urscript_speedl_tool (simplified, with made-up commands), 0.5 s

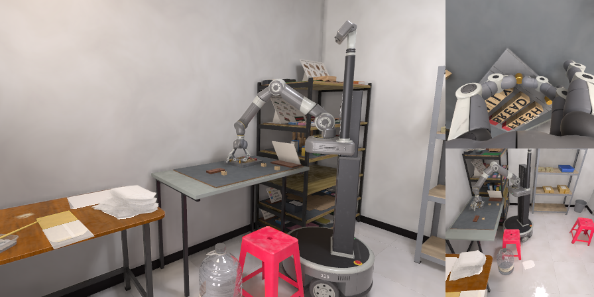R 130 442 2014, -2 100 1, -99 -2 11, 9, tips 0 -18 157, 30 94 177, 0 14 160, -30 95 176. Base. Camera 491, 0 17 99, 100 1 0

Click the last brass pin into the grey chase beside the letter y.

speedl(in_tool([0.000, -0.001, 0.026, 0.00, 0.00, 0.00]), a=5)
rq_move(255)
set_thumb([0.000, 0.000, 0.000])
set_index([0.000, 0.000, 0.000])
set_middle([0.000, 0.000, 0.000])
set_ring([0.000, 0.000, 0.000])
set_base([0.000, 0.000, 0.000])
